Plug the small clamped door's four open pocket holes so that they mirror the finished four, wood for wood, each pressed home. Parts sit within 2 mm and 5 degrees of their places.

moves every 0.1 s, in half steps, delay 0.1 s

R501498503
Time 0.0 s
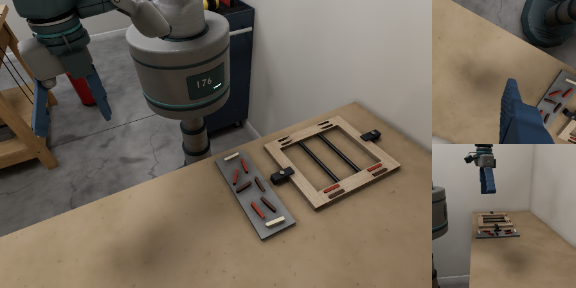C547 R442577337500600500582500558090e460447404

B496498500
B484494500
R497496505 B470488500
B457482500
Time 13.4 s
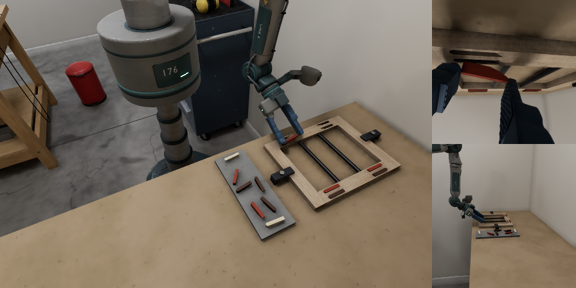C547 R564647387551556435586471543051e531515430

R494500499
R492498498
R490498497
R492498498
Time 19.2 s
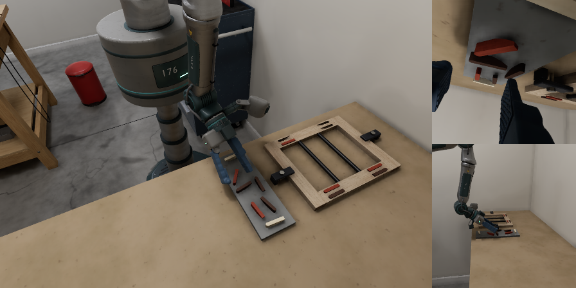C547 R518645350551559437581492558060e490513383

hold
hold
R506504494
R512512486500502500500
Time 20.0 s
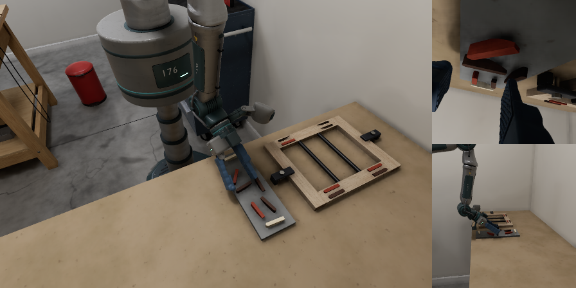C547 R521648346550559436582492557060e492516383

R502510497
R500508500
hold
hold
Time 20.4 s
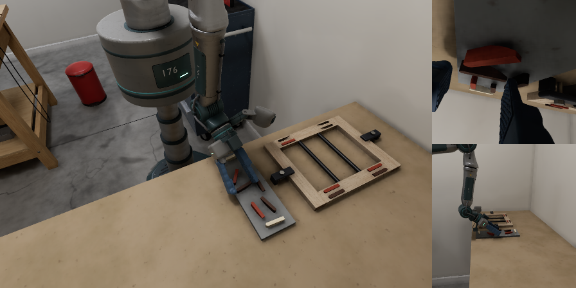C547 R522651345550559436582492557060e492518383

hold
R499498502500502500482
hold
hold
hold
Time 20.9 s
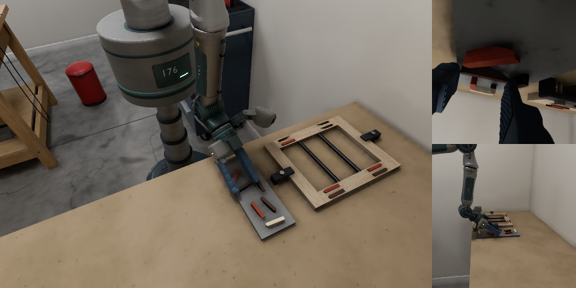C547 R522651345550559436582492556052e492519383

hold
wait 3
R500482504
R504464509
R514446520
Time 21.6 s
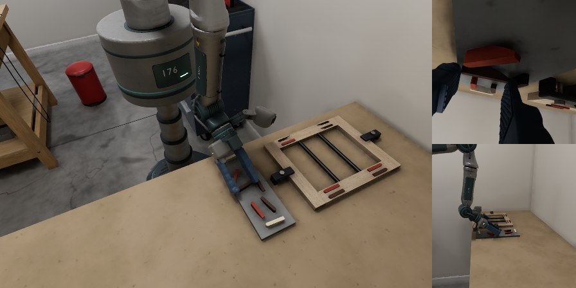C547 R522650345550559436582492556051e492518383

R529436535500502500500
R548436557500506500500
R566446579498508499500
R576462589497508501500
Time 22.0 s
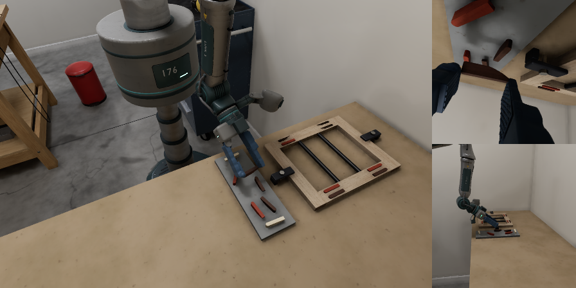C547 R527638352548559436583491555051e499506392

R579478593498506499500
R578494594500506500500
R576504593500506500500
R574516588500508500500
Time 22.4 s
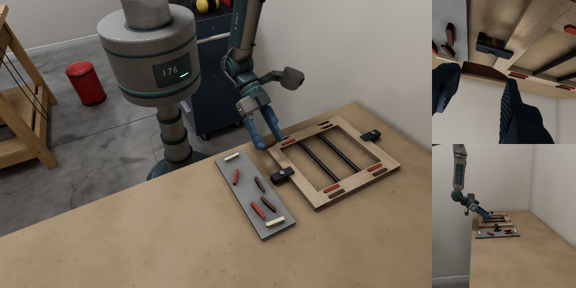C547 R544633371545559432586492550051e517501414

R567528581500506500500
R551536564500504500500
R534538545501504498500
R517536526501502498500
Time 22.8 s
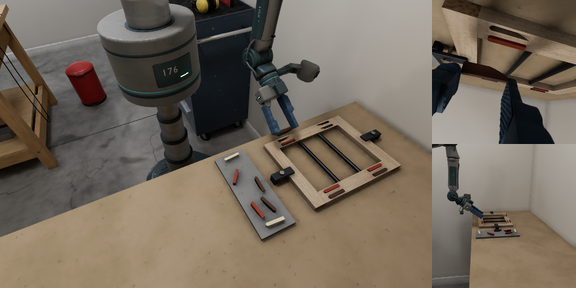C547 R558639388541559430589493546051e530507435

R507528513
R501514503
hold
R497496501
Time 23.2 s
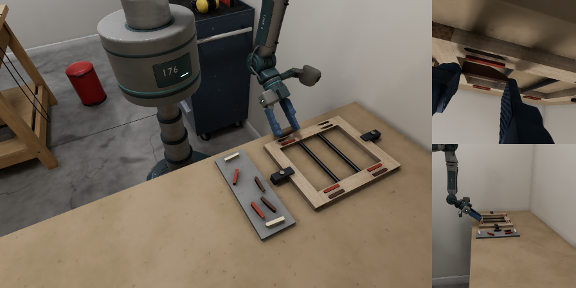C547 R561645392541559430589492545051e534513438

hold
hold
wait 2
R497496498
hold
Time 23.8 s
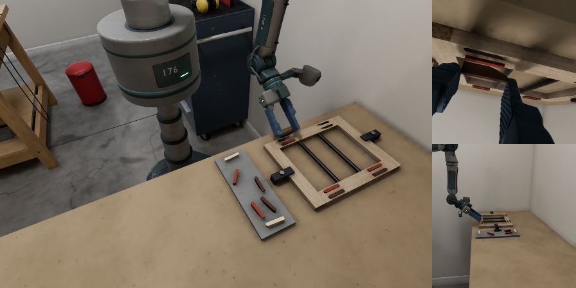C547 R561645392541559430589492545051e534513438

hold
hold
R499500502503500490500
R501502503508500482500
R499502502510500478500
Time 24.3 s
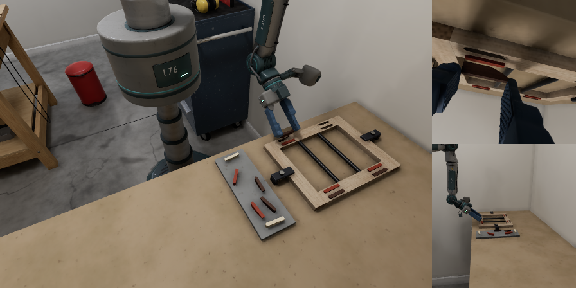C547 R561645391542558430589489545051e533513438

R499502502510500478500
R497502501507500483500
R497500501504500489500
R496500500
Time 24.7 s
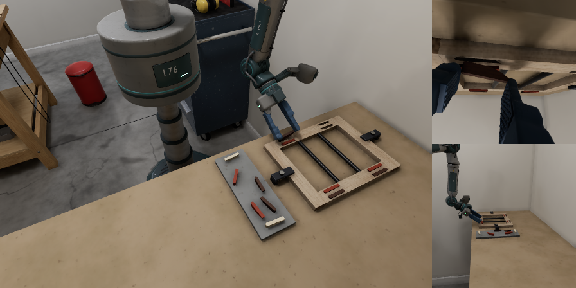C547 R561646392550556434586474543051e533516434

R496500500
R494500499
R492500498
R491500500
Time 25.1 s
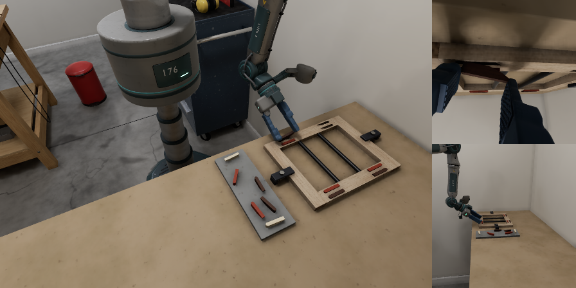C547 R561647391551556435586471543051e533517433

R491498500
R496502500498500508500
R497506501493500517500
R501506503490500522500
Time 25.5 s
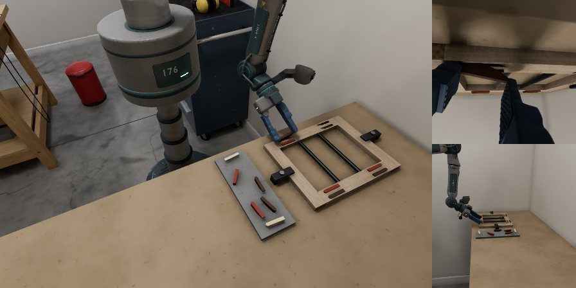C547 R560648391550556434586473543051e532517432

R501508503490500522500
R499506502493500517500
R497504501497500510500
hold
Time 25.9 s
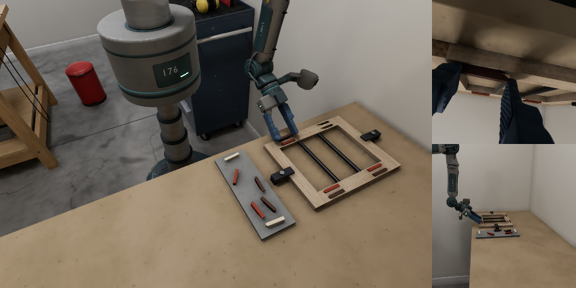C547 R561650391542558431589489545051e534518437

R497498501499500502500
hold
hold
R497496501500500500510
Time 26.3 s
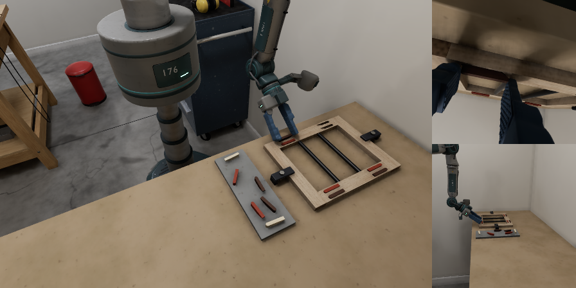C547 R561650391541559430589492545051e534518438

R496496500500500500509
hold
R497498501
hold
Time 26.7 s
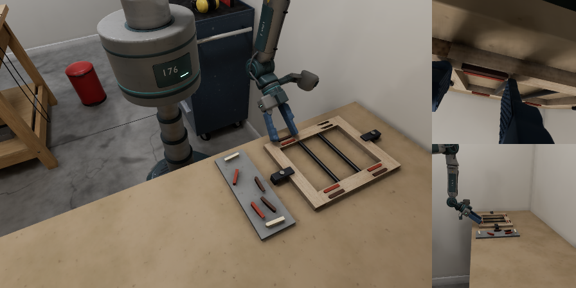C547 R560650391541559430589492545060e534518437

hold
R497496501
R499490502498500503500
R497484501496500507500
R483484493494500510500
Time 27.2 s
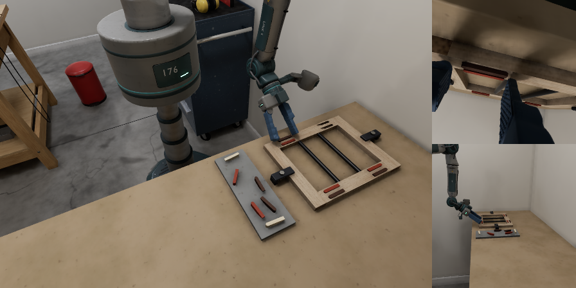C547 R561649391540559429589494545060e534517438

R467488486494500510500
R461496483495502509500
R465502485496500507500
R477508492
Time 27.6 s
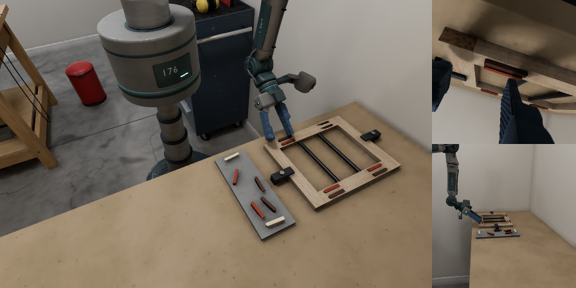C547 R555648389535559427589502545060e534515437

R488510498499500502500
R494510499
R496510500
R494514499
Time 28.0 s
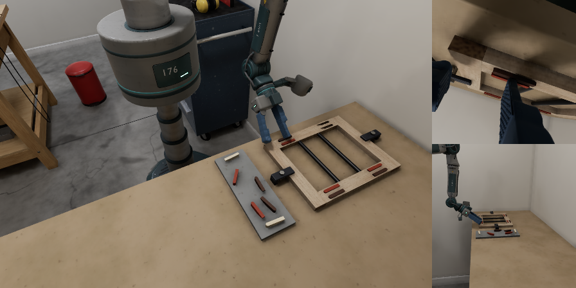C547 R553650388535558427589503545060e534518435

R494518499
hold
hold
R493502496503502502500
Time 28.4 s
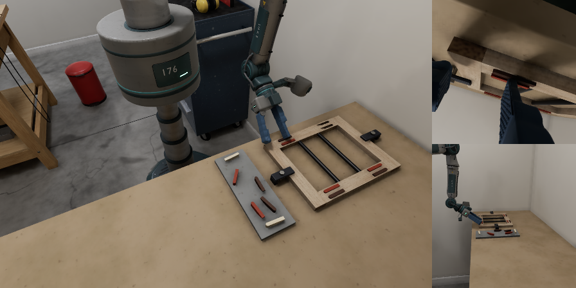C547 R553650388535557426589503545060e534519435

R492486491503506502500
R487460474502518501500
R483438456501530498500
R479434428500548496500
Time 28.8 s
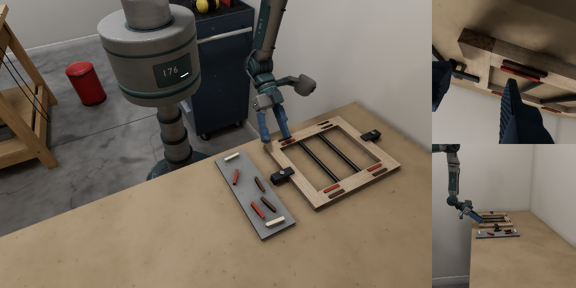C547 R552645384529559424593503537060e533515434

R472444404499564493500
R469460393498574492500
R466472389497576494500
R462486389497576494500
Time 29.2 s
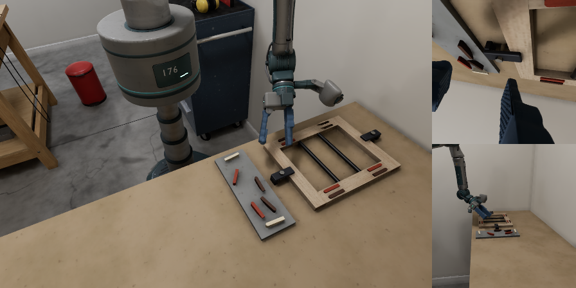C547 R546635364494558419600498492060e528506429

R462496389497576494500
R461512395496570495500
R464524406495562497500
R465534427495546497500
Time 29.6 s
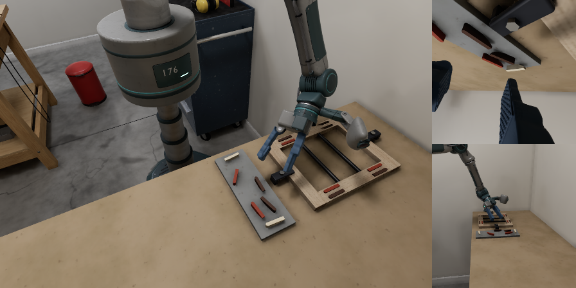C547 R539636341455557431582494442060e524517416

R471536449495530497500
R477532471497516498500
R486524485
R492512493
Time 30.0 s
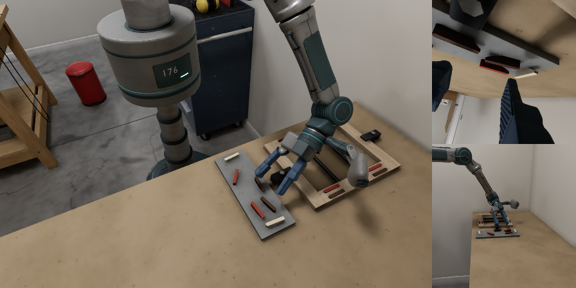C547 R534643331443557441568492427060e521534408

hold
hold
R497496501500500500500
hold
R497498501
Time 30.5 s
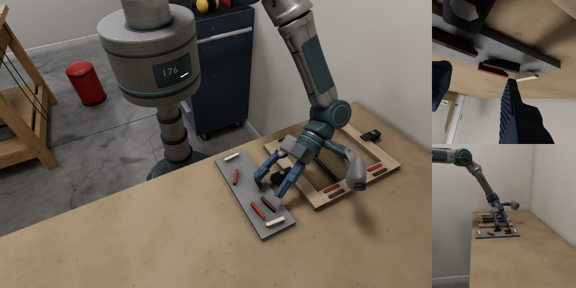C547 R533645330443557441568492427060e521536407

R497500498
R496504482500502500500
R495510465
R490516460500502500500
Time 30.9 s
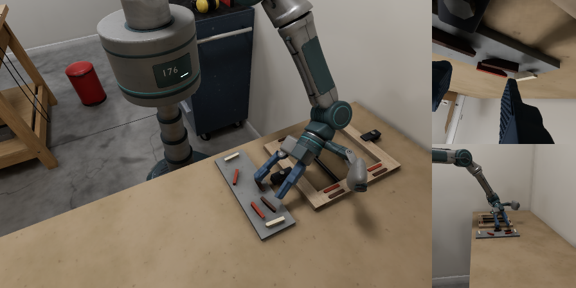C547 R534645329442556441567492427060e521538407

R488514468498502499500
R489512480
R492510491
R492508498
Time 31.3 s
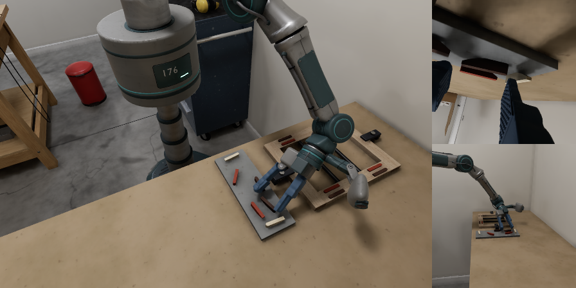C547 R532649322441556442566492425060e518545404

R495508502
hold
hold
hold
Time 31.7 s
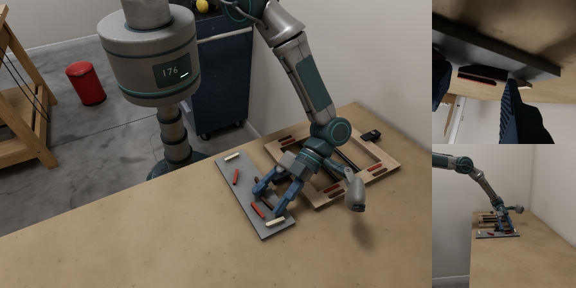C547 R531651321442556441566492426060e518547403

hold
R497496501500500500482
hold
hold
hold
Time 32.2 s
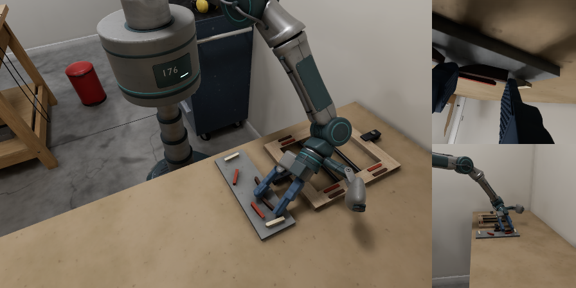C547 R532651321442556441566492426051e518547403

hold
hold
R500482504
R504466509500496500500
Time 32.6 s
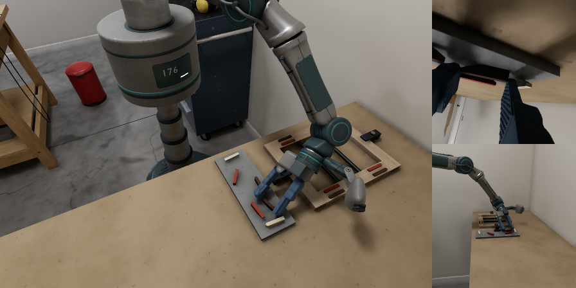C547 R531651321442556441566492426051e518547403

R517448526500488500500
R530442545500480500500
R551442568500470500500
R565452585500464500500
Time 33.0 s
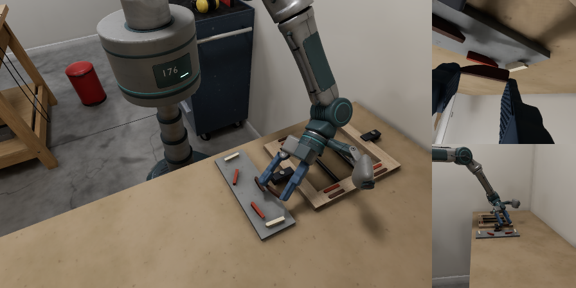C547 R536642326447556436573491432051e521534407

R572462596500458500500
R573472599502456501500
R575480600502456501500
R576484598500456500500
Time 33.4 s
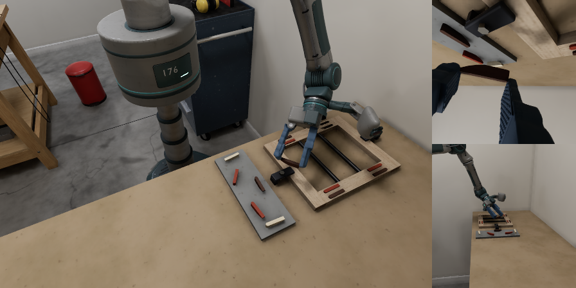C547 R553633348471556422591492460051e527517420

R576490601501456498500
R575494602501456498500
R577500603500454500500
R576504601500454500500
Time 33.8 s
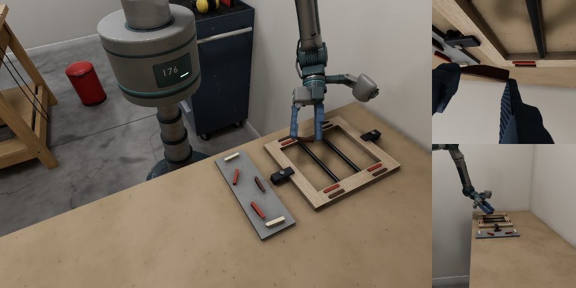C547 R569632370498556417599491492051e532511436

R578508602501454498500
R575512602503456499500
R571520598502458501500
R566526590500460500500
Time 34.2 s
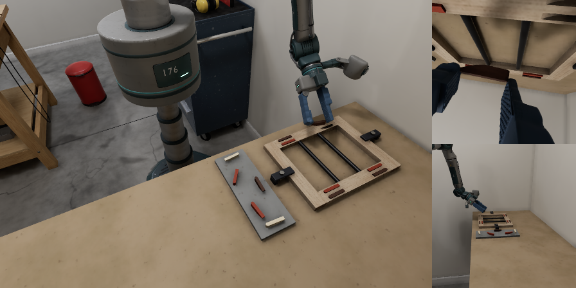C547 R586635392524556421597492524051e535510449

R554530574501466498500
R539532557501474498500
R522530533501484498500
R510526515500492500500
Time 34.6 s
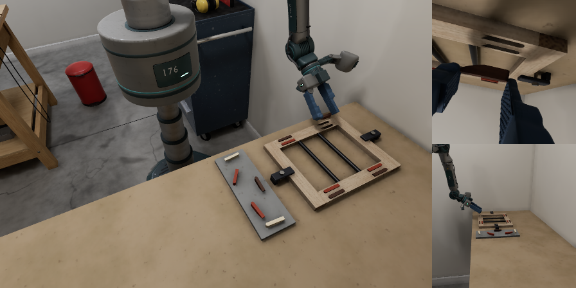C547 R597642406541556428589492545051e538515457

R504514505
hold
hold
hold
hold
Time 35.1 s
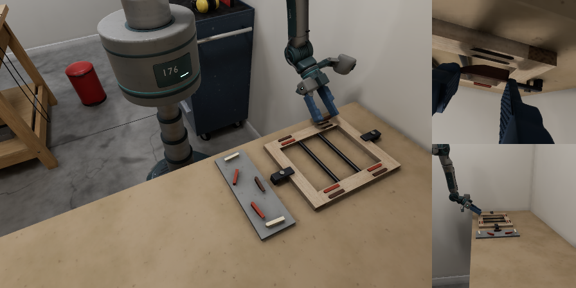C547 R598645407543556429588492547051e539519458

R493504501500500509500
R491512500496498519500
R493514501492498523500
R493510501491500520500
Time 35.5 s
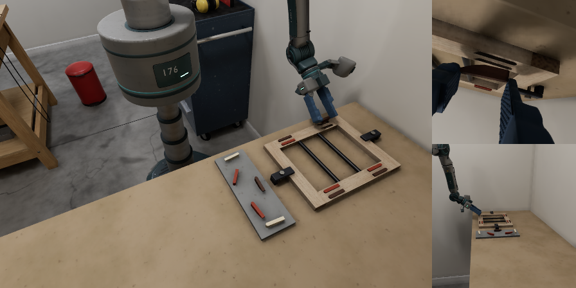C547 R597647407538558428588500547051e539520458

R495506502493502517500
R496504500496500511500
R500502500
R500502500
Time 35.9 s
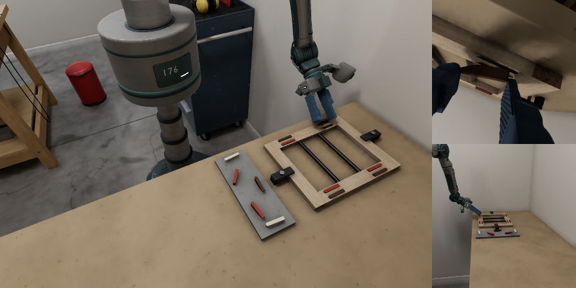C547 R597649407532559425587512547051e540523460

R501500503
R502500504
R502498504
R502498504
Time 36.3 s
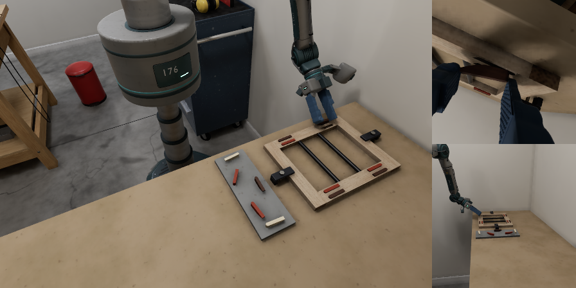C547 R598649408532558425587512547051e540524460

R499498502505500491500
R497498501508500482500
R496498500510500478500
R496498500509500480500
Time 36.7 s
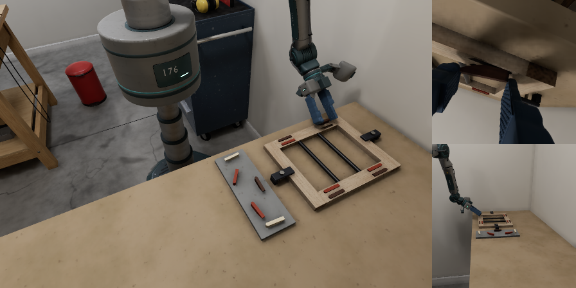C547 R598649408537558428588503547051e540524459

R496498500507502483500
R496496500504502489500
R497496501503500495500
hold
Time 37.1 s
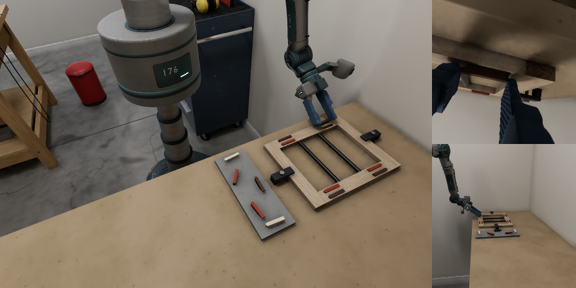C547 R598650408542557430588492547051e540523458

hold
R497496501500500500510
R497496501500500500509
hold
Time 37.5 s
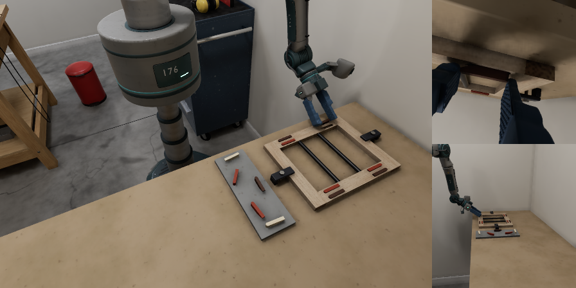C547 R598650408543558430588492547051e539523457

hold
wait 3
R499490502498500503500
R498484503496500507500
R488484500494500510500
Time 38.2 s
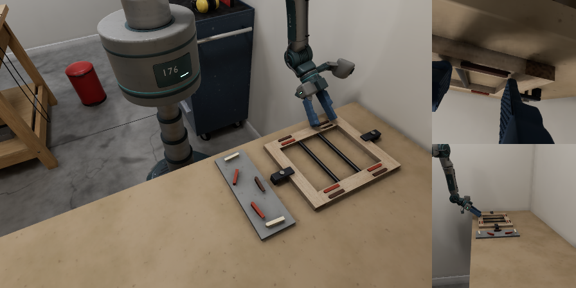C547 R598649408542558430588493547060e539522458

R478490494494500510500
R475496491494500510500
R478502490495500509500
R489508496
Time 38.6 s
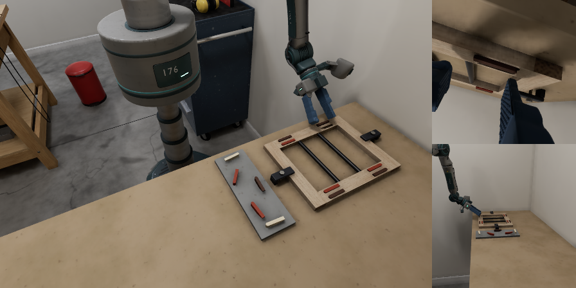C547 R595647407538558428588501547060e539521458

R496510500
R501510503
R499508502
R498512503
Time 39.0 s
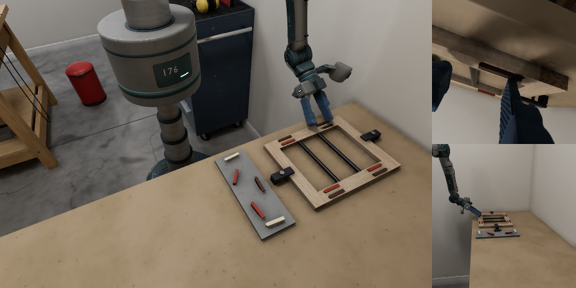C547 R594649406537558427588504547060e540523458

R498514503
R499514502
R497514501
hold
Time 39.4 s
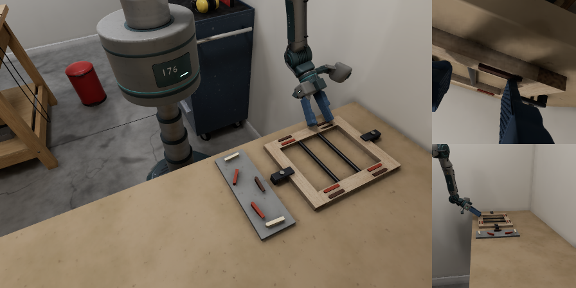C547 R595650407537557426588503547060e540524458

hold
R492498498502498504500
R485482494505494507500
R464462482508484514500
R442446469512474523500
